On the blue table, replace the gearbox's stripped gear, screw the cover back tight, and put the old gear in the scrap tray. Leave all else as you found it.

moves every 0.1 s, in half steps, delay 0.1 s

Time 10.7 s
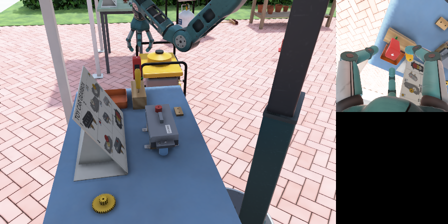C532 R466616577496600504514504401071t500456652i537522652m462522652e522586522

R486506491
hold
hold
hold
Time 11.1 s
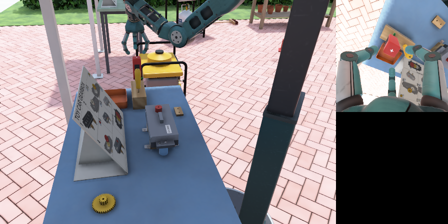C532 R463617575500600500517500401071t500456652i538522652m462522652e517582523

hold
hold
R502528506500502500500t500503500i498499500m502499500
R501556512500504500500t500505500i496498500m504498500
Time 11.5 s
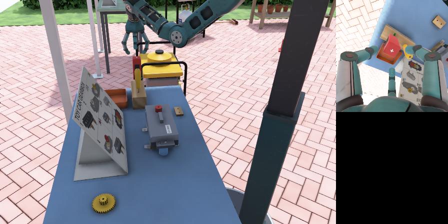C532 R463618575500600500516500401071t500456652i538522652m462522652e517582523

R501574510
R500582504t500505500i496498500m504498500
R500588500t500504500i497498500m504498500
R498584500t500507498i491495498m509495498
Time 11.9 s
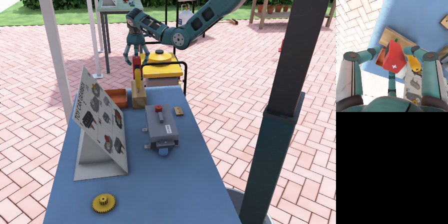C532 R463635577500600500515500401061t500462652i534519652m466520652e519584522

R500570500t500501500i499499500m501499500
R500550500t500505499i494497499m506497499
R500528500t500498501i503502501m497501501
Ri502501501m498501501
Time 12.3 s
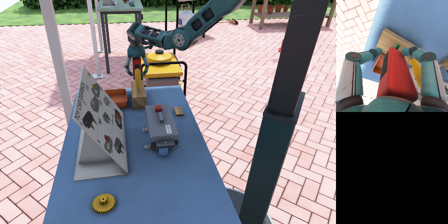C532 R463649576500600500515500401050t500466652i528516651m471517651e520585522

Ri503502501m497502501
hold
Rt500502500i498499500m502499500
Rt500505500i496498500m504498500
hold
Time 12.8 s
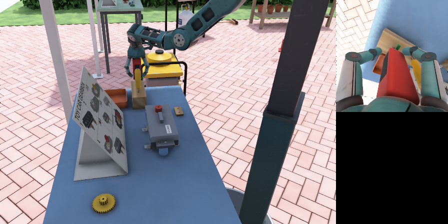C532 R463649576500600500515500401054t500465652i530518652m469518652e520585522

Rt500504500i496498500m504498500
Rt500504500i496498500m501500500
Rt500504500i501500500
Rt500504500
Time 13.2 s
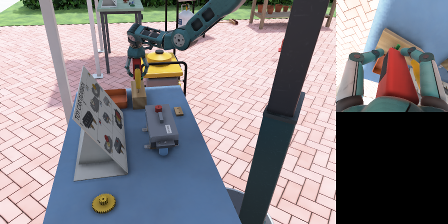C532 R463649576500600500515500401046t500471652i527516653m471517653e520585522

Rt500504500
Rt500504500
Rt500504500
Rt500504500
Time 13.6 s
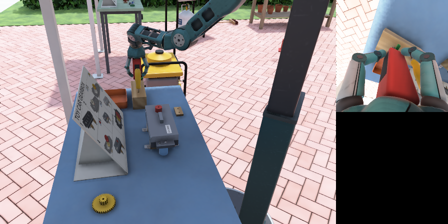C532 R463649576500600500515500401044t500476652i529517653m471517653e520585522

Rt500504500
Rt500503498i494497498m506497498
Rt500510495i485491494m516491494
Rt500512494i482490493m518489492
Rt500514494i481489492m521488491
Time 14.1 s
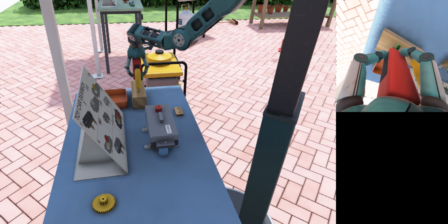C532 R463649577500600500515500401039t500479651i527515652m473516652e520585522

Rt500516493i478487490m524486489
Rt500517492i476486489m525485488
hold
R500490500
R500480500i476486488
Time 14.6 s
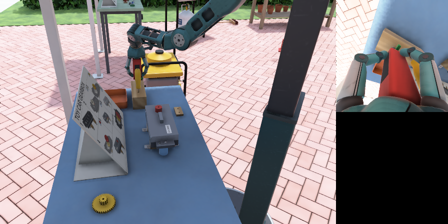C532 R463649577500600500515500401037t500480651i526515652m473515652e520585522

R500462500t500518491i474485487m527485487
R500450500t500516492i476486488m525486488
R500454500t500519490i473485485m528484485
R500466500t500522488i470483482m531482482
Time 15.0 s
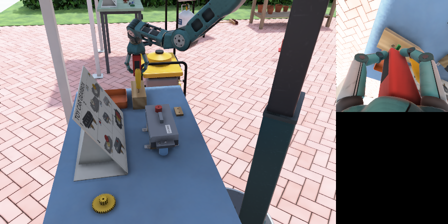C532 R463643576500600500515500401037t500480651i526515652m473515652e520585521

R500482500t500524486i467481479m534480479
Ri467481480
hold
Rt500523487
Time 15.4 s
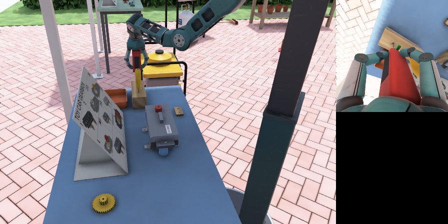C532 R463638577500600500515500401036t500481651i526515651m474515652e520585521

R500494500
R500474500
R504452496
R519432483500496500500
R538422464500492500500
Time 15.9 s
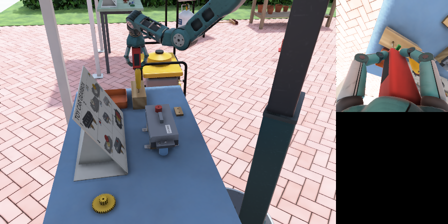C532 R463633576500600500515500401036t500481651i526515651m474515652e520585522

R555430443500490500500
R564450426498488498500
R559470411498484498500
R550482401498480498500
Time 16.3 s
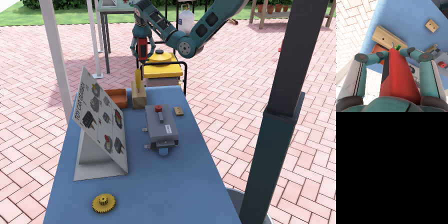C532 R474619565499600501522501402036t500481651i526515651m474515652e527592515

R540492394498476498500i466482480
R534498392498472498500i466482480
R530502392498470498500i466482480
R526504389498466498500i466482480
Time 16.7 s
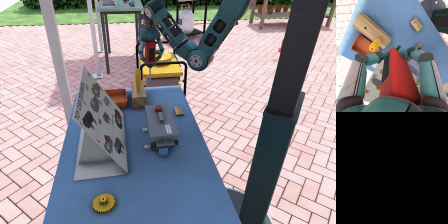C532 R483617543499600501539501408036t500481651i526515651m474515652e536601504

R524506389498464498500i466482480
R522508393498464498500i466482480
R519506409498468500500i466482480
R514504431498472500500i466482480
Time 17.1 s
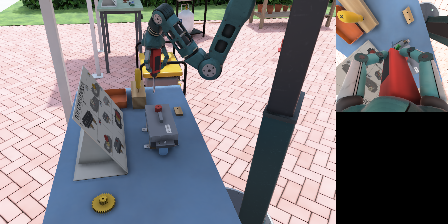C532 R488618519500600501561501421036t500481651i526515651m474515652e546605494

R508504460498484498500i466482480
R503502486498494498500i466483480
Ri466483480
R500498500498500500500i466483480
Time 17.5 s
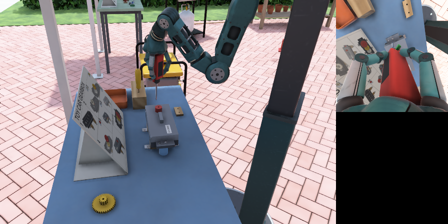C532 R490619509500600501571500430036t500481651i526515651m474515652e550606491

R500498500i466483480
Ri466483480
Ri466483480
Ri466483480
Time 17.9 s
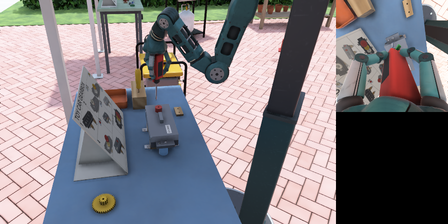C532 R490619509500600500571500430036t500481651i526515651m474515652e550606491

Ri466483480
Rt500522488i466483480
R500500500i466483480
R500510506498500498500i466483480
R497522512496500494500i466483480
R497530510i466483480
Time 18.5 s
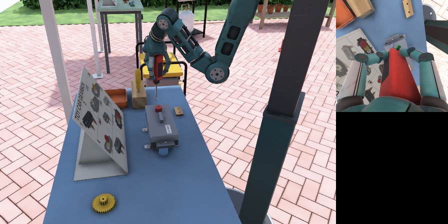C532 R490621510502600499571498430036t500481651i526515651m474515652e550606491

R500530504i466483480
R502524500i466483480
R502518498i466483480
R500516498i465483480
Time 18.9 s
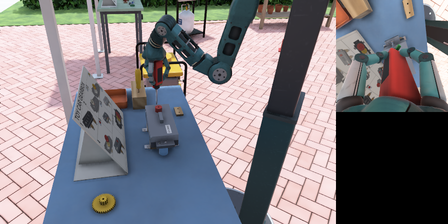C532 R489627511503600498571497430036t500481651i526515651m474515652e553607491

R500516498i465483480
R502512500i465483480
Ri465484480
Ri465484480
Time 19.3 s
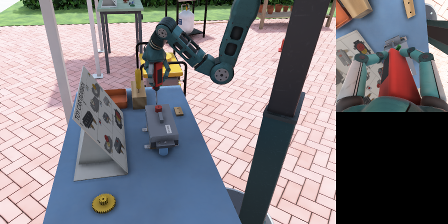C532 R489628511502600498571497430036t500481651i526515651m474515651e554607491

Ri465484480
Ri465484480
Ri465484480
Ri465484480
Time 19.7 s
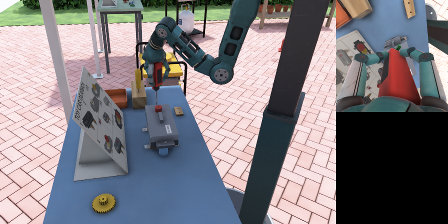C532 R489628511502600498571497430036t500481651i526515651m474515651e554607491

Ri465484480
Ri465484480
Ri465484480
Ri465484480
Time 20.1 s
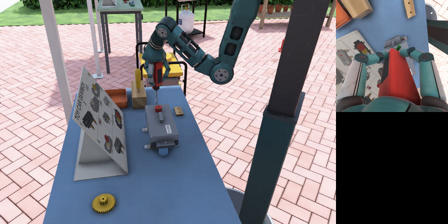C532 R489628511502600498571497430036t500481651i526515651m474515651e554607491

Ri465484480
Rt499522488i465484480
Rt499522488i465484480
Ri465484480
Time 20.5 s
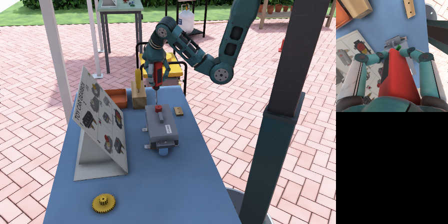C532 R489628511502600498571497430036t500481650i526515651m474515651e554607491

Ri465484480m535481479
Ri465484480
Ri465485480m535481479
R502514500t500523487m533481480
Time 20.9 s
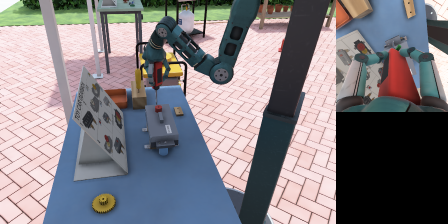C532 R489628511502600498571497430036t500481650i526515651m474515651e554607491

hold
hold
hold
hold
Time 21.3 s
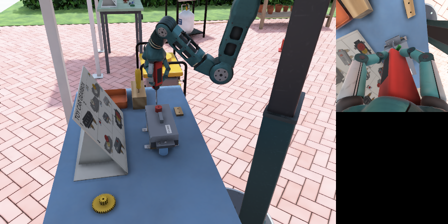C532 R489627511502600498571497430036t500481650i525515651m474515651e554607491

R502514500
hold
R502514500
hold
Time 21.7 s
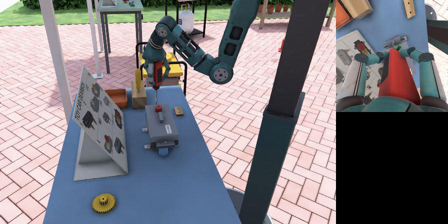C532 R489627511502600498571497430036t500481650i526515651m474515651e554607491

hold
R502512498
hold
hold
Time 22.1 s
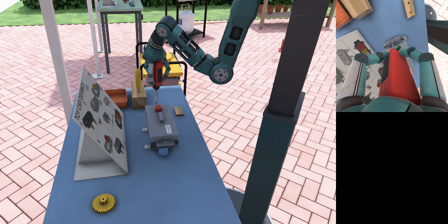C532 R489627511502600498571497430036t500481650i526515651m474515651e554607491

R502512500
hold
hold
R502510500
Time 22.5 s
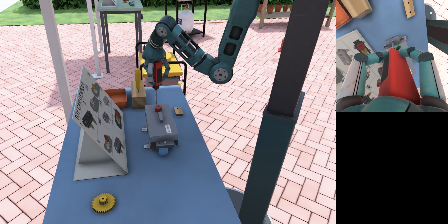C532 R489627511502600498571497430036t500481650i526515651m474515651e554607491

hold
hold
hold
hold
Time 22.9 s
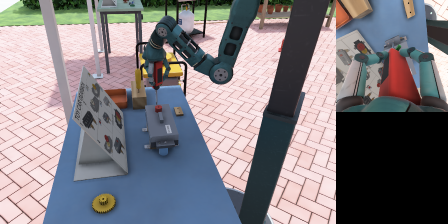C532 R489627511502600498571497430036t500481650i526515651m474515651e554607491

hold
R502506500
R502500500
R500494500
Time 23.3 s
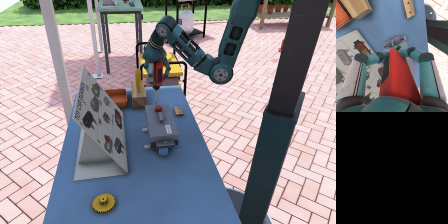C532 R490627511502600498571497430036t500481650i526515651m474515651e554607491

R500486500
R498462496
R495442488500496500500
R482440461500486500500
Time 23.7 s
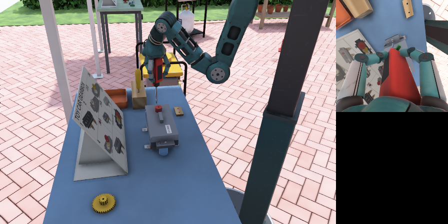C532 R489623511503600498571497430036t500481650i526515651m474515651e551607491

R470452432500476502500
R473472410500468502500
R486490397500466500500
R502496392498464500500
